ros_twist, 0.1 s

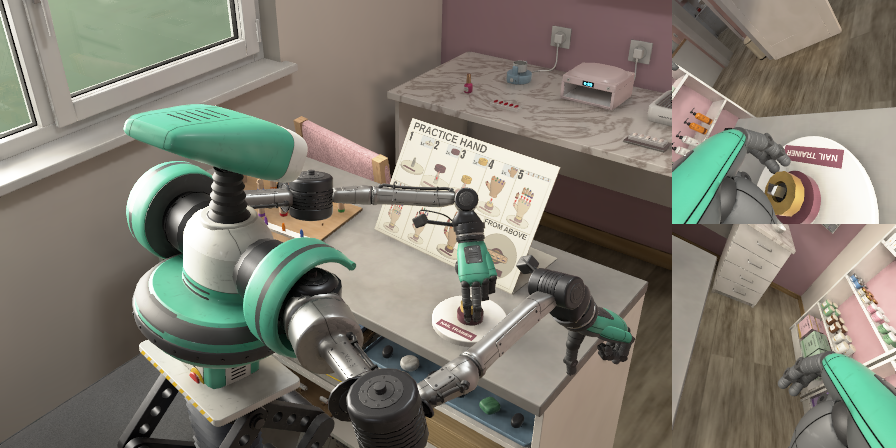R 383 -543 170, 1 0 -100, 94 -34 1, 66, tips 15 8 125, 24 88 126, 6 89 126, -10 40 66, -21 39 59. L 477 -202 46, 4 -4 -100, 65 76 -1, 61, tips 14 -10 124, 24 -86 125, 6 -86 125, -10 -40 61, -22 -40 55. Base. Camera -523 -998 1037, 54 66 -52, 75 -65 -5

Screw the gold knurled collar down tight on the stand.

right_twist: {linear: {x: 0.000, y: 0.000, z: 0.000}, angular: {x: 0.00, y: 0.00, z: 0.00}}
right_gripper: {position: 0.071}
right_thumb: {thumb_x: 0.000, thumb_y: 0.000, thumb_z: 0.000}
right_index: {index_x: 0.000, index_y: 0.000, index_z: 0.000}
right_middle: {middle_x: 0.000, middle_y: 0.000, middle_z: 0.000}
right_ring: {ring_x: 0.000, ring_y: 0.000, ring_z: 0.000}
right_little: {little_x: 0.000, little_y: 0.000, little_z: 0.000}
left_twist: {linear: {x: 0.002, y: 0.001, z: 0.005}, angular: {x: 0.00, y: 0.00, z: 0.00}}
left_gripper: {position: 0.059}
left_thumb: {thumb_x: 0.000, thumb_y: 0.000, thumb_z: 0.000}
left_index: {index_x: 0.000, index_y: 0.000, index_z: 0.000}
left_middle: {middle_x: 0.000, middle_y: 0.000, middle_z: 0.000}
left_ring: {ring_x: 0.000, ring_y: 0.000, ring_z: 0.000}
left_little: {little_x: 0.000, little_y: 0.000, little_z: 0.000}
cmd_vel: {linear: {x: 0.000, y: 0.000}, angular: {z: 0.00}}
